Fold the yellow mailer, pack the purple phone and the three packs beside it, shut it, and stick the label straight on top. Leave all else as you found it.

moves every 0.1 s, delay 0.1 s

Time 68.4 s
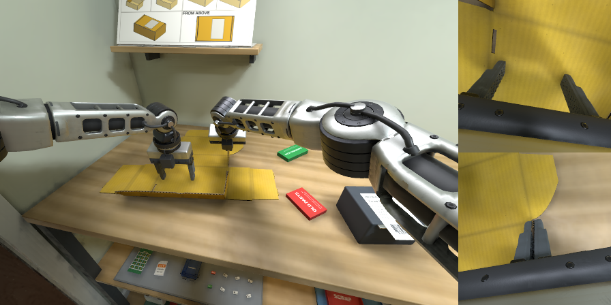C534 R500589390504584554600500494003e543530305 L459598361501599513600500494084e415526300 E500534

R498490486497500500500
R497490483495500501500
R497491480494500501500
R496493478492499501500
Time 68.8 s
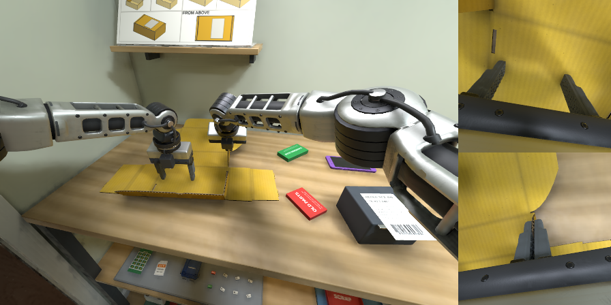C534 R500586385504585552600500493003e547526305 L459598361501599512600500493084e415526300 E500534

R495495476490499501500
R494498475487499501500
R494502475486499501500
R494506475485498501500
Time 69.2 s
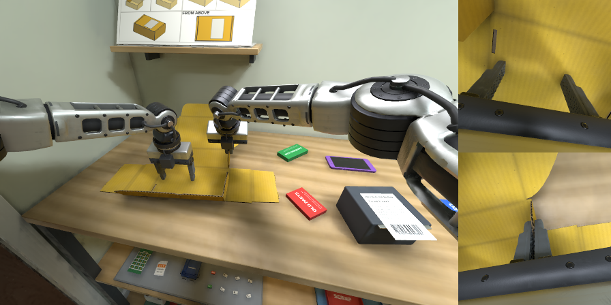C534 R500584376504590543600500492003e550523305 L459598361501599512600500492084e414526300 E500534

R494510475483498501500
R494514478482498501500
R495516481483498501500
R495515486488498501500
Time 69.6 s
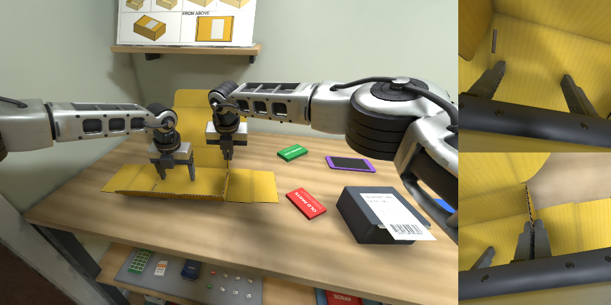C534 R499585369503597526600500492003e549524305 L459598361501599513600500492084e414526301 E500534

R496512493493498501500
hold
hold
hold
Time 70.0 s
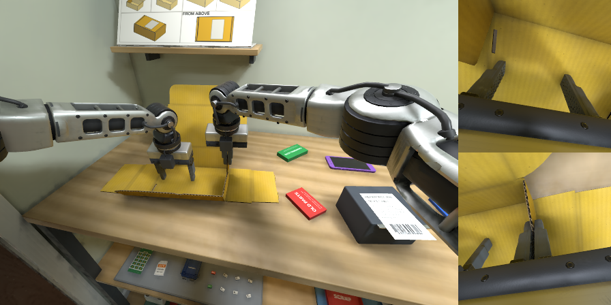C534 R499586366501598518600500492003e548525306 L459598361501599513600500492084e414526301 E500534

R497509497498498500500
R497511496504499499500e507495500
R497513494510499498500
R497515494513499498500
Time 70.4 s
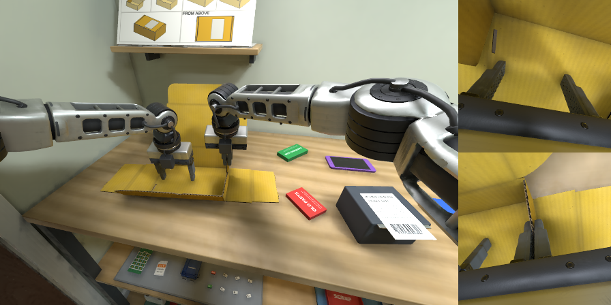C534 R499586365502597524600499492003e550524306 L459598361501599513600500492084e414526301 E500534

R497516494513498499500
R497517494508498500500
R498519494502498500500
R497521494
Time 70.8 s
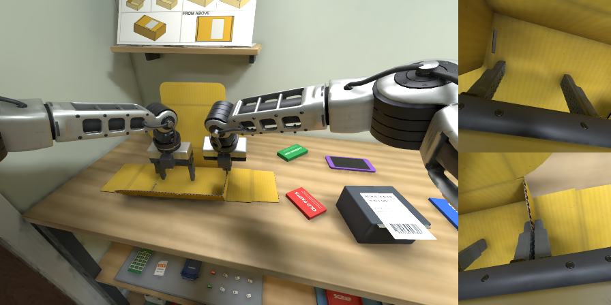C534 R498589362504591541600500492003e555519305 L459598361501599513600500492084e414526301 E500534

R497522495498498500490 L496515501499498500505
R497521498 L496505501
R498521499 L496493500500498501482
R498523500 L496473498502499500500
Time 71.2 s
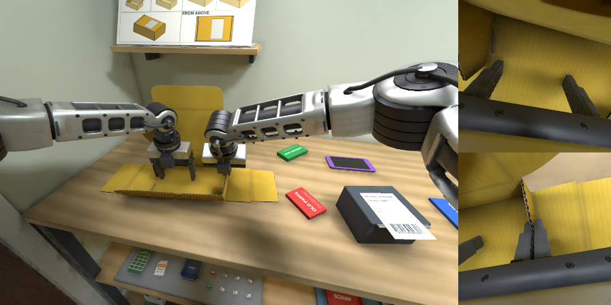C534 R498592360504590543600500492002e556519305 L459598361500599512600501493089e414526301 E500534

R498524500495499499500 L498456496504501499460
R498526500490499500500 L494455489505502498464
R498526499483499501500 L488462482506502498473
R499526498479500501500 L477476474507501497500e460486468
